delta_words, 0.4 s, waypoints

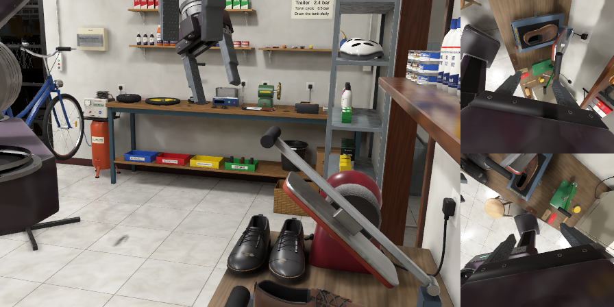R -53 -17 587, 0 100 0, 52 0 -86, 110. L -25 78 839, 24 85 -48, 73 -48 -48, 77. Camera 584, 0 23 97, 100 -2 0

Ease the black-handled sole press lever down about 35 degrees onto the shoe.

R right 0 L right 76 down 38 near 26 tipnear 15 ccw 11 tipright 6
